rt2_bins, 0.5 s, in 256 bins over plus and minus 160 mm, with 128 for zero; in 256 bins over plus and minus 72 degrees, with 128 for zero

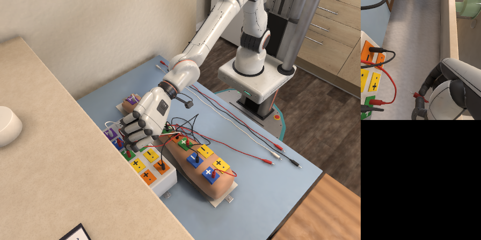R 885 113 238, 76 -41 -50, 57 79 22, 0, tips 26 53 154, 26 79 157, 9 64 89, -15 62 79, -31 59 72. Base. Camera 1013 553 860, -39 -48 -79, -74 67 -3

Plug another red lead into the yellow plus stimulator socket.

0 131 156 109 98 120 135 254 128 135 124 130 121 123 128 128 128 128 128 128 128 128 128 128 128 128
